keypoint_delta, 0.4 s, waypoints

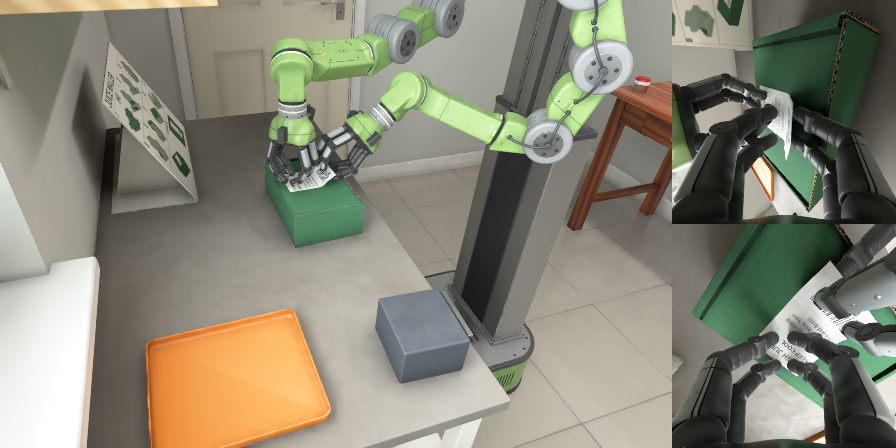R -78 554 928, -1 100 0, 92 1 -40, 8, tips 18 -12 144, 18 12 144, -18 11 144, -18 -11 144. L -4 543 958, -73 61 -30, 57 79 22, 15, tips 18 16 146, 18 -15 147, -18 -15 147, -18 14 146. Base. Camera 1506, 2 59 81, 100 -3 0

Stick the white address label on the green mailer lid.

R501511502494501504512500496t500496502i500505502m500506503r500494503 L500502500492489496509513503t500490497i500513495m500513495r500489496 B500500500
